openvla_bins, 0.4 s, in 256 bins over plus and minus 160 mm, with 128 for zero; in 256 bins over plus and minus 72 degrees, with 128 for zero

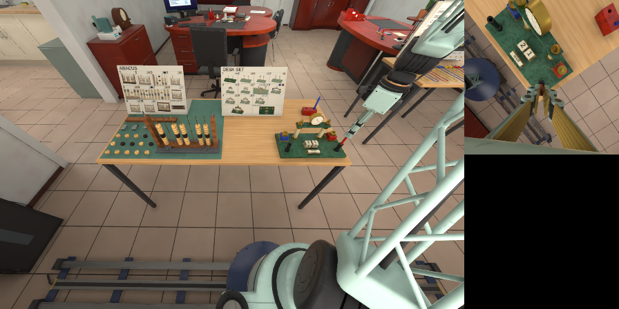R 582 -107 762, -3 60 80, 70 -56 45, 9. Base. Camera 1447, 0 -62 -79

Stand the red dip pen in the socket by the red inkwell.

128 129 130 128 128 128 0 128 128 128
